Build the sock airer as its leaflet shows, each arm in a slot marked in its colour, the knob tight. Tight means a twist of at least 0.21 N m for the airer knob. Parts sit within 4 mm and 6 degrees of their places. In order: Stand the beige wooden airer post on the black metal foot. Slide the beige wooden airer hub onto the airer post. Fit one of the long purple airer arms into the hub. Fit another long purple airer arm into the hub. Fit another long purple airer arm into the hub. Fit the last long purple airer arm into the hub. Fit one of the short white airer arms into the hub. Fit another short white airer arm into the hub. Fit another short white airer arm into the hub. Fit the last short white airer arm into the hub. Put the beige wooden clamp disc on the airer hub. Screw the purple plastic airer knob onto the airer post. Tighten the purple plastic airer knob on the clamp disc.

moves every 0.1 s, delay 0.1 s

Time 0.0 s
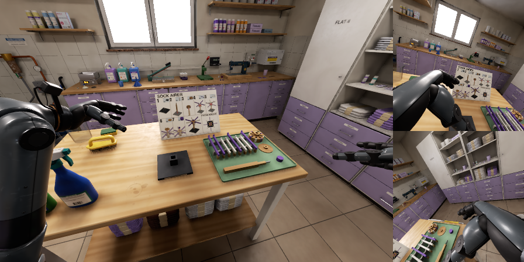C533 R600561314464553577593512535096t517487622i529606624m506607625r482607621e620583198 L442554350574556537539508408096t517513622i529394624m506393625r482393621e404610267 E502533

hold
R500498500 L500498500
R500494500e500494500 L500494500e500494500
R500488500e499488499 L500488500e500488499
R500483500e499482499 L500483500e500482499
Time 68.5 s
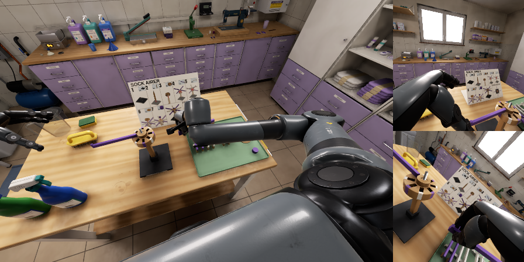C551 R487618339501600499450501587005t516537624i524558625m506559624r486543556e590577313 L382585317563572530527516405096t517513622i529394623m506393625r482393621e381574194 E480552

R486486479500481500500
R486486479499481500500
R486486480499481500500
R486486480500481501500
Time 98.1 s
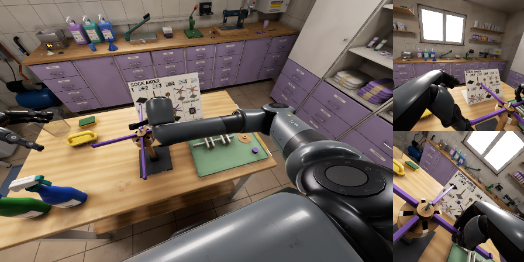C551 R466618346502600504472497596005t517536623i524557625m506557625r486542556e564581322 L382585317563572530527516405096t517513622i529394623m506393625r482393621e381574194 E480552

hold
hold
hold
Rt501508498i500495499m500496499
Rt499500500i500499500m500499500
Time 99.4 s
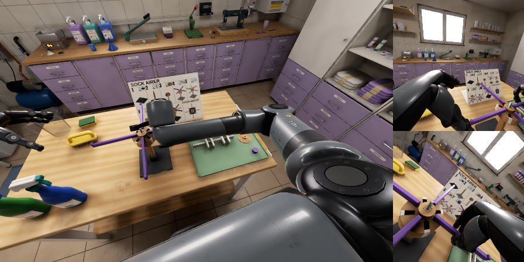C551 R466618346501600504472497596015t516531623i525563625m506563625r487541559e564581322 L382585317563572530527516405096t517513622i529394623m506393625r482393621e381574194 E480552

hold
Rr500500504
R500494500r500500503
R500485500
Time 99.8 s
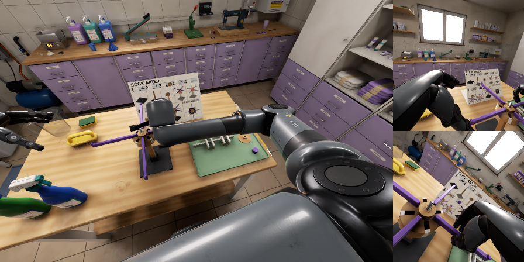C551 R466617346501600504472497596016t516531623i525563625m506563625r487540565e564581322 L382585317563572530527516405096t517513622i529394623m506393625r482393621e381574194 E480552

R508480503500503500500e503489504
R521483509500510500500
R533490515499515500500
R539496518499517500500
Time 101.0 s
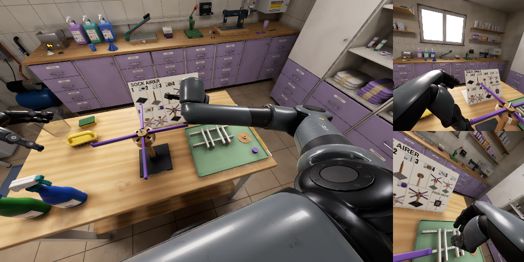C551 R508614364501600501539499592016t516531623i525563625m506563625r487540567e584578316 L382585317563572530527516405096t517513622i529394623m506393625r482393621e381574194 E480552

R533520515500519499500e508503494
R531524514500519500500
R529527513500519500500
R528530512500519500500
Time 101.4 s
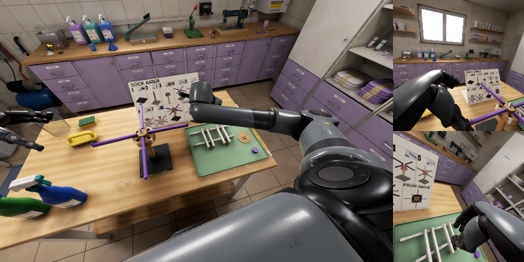C551 R523626371502600500566499575016t516531623i525563625m506563625r487540567e587581313 L382585317563572530527516405096t517513622i529394623m506393625r482393621e381574194 E480552

R528532512500519501500
R528534511500519501500
R527534511500519500500e498509496
R526534511500519500500
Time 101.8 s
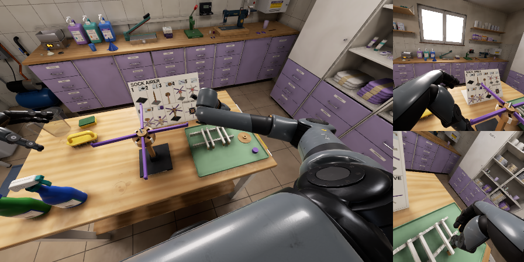C551 R534638375501600499583500556016t516531623i525563625m506563625r487540567e587585310 L382585317563572530527516405096t517513622i529394623m506393625r482393621e381574194 E480552

R527532511500519500500
R526532510500518500500
R522530509500515500500
R516527507500511500500
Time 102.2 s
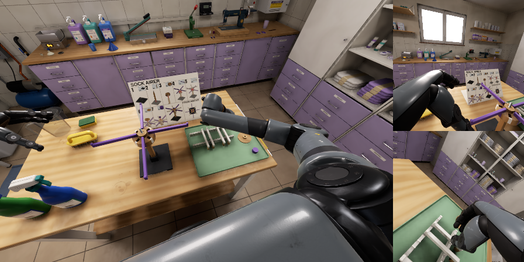C551 R544652380500600499595500533016t516531623i525563625m506563625r487540567e584590309 L382585317563572530527516405096t517513622i529394623m506393625r482393621e381574194 E480552

R510523504501506500500
R504520501501503500500
R501514500500501500500
hold
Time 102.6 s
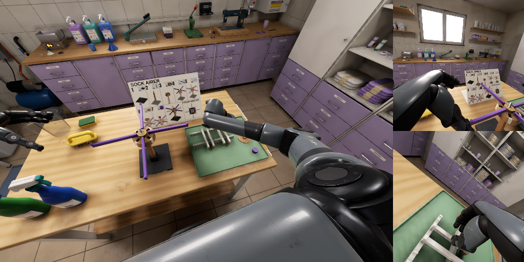C551 R547661381500600499596500527016t516531623i525563625m506563625r487540567e581593308 L382585317563572530527516405096t517513622i529394623m506393625r482393621e381574194 E480552

R500501500
hold
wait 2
R500505500
R500510500501501500500
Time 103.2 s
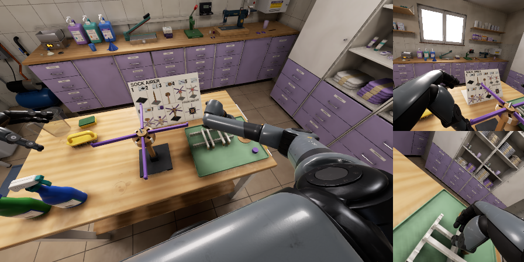C551 R547662381500600499596500527016t516531623i525563625m506563625r487540567e581593308 L382585317563572530527516405096t517513622i529394623m506393625r482393621e381574194 E480552

R500512500e497501500
R500512500
R500511500
R500510499
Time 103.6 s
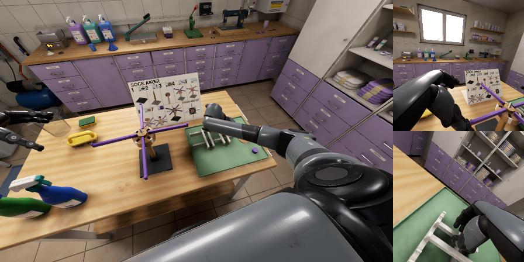C551 R547667381500600500597500526016t516531623i525563625m506563625r487540567e579595308 L382585317563572530527516405096t517513622i529394623m506393625r482393621e381574194 E480552

R500505500
R501502500
hold
hold
Rt501503500i500497500m500497500
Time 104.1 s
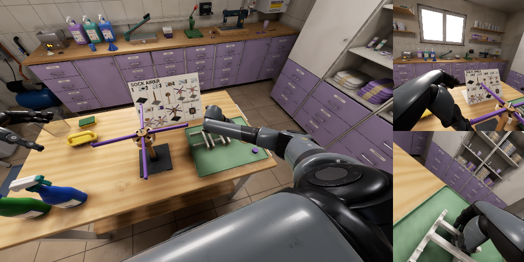C551 R547669381500600500597500526016t516531623i525563625m506563625r487540567e579595308 L382585317563572530527516405096t517513622i529394623m506393625r482393621e381574194 E480552

Rt501505500i500495500m500495500
Rm500495500
Rt500504500i499495500m500494500
Rt500499500i499495500m500494500
Rt500502499i500498499m500498499
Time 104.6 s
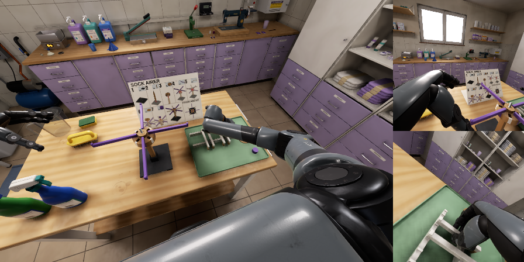C551 R547668381500600500597500526008t517534624i524558625m506558625r487540567e579595308 L382585317563572530527516405096t517513622i529394623m506393625r482393621e381574194 E480552

Rt501509497i500497498m500497497r500500498
Rt502517495i500496498m500496497r500500497
Rt502517495i500494498m500494497
Rr500500497
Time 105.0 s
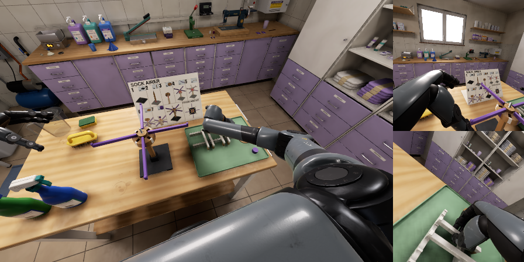C551 R547669381500600500597500526006t517536623i524558624m506558625r487540564e579595308 L382585317563572530527516405096t517513622i529394623m506393625r482393621e381574194 E480552

Ri499492497m500492496r500500497
hold
Rr500500497
hold
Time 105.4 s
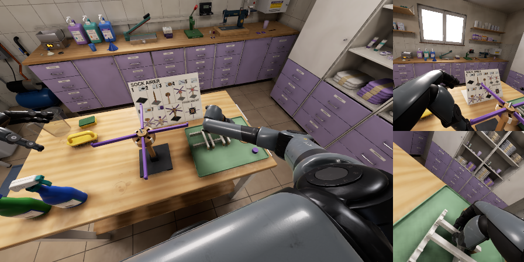C551 R547669381500600500597500526005t517536623i524557624m506558624r487540561e579595308 L382585317563572530527516405096t517513622i529394623m506393625r482393621e381574194 E480552

R500498500
R500490500m500493497r500501498
R500479500
R497467499500499500500
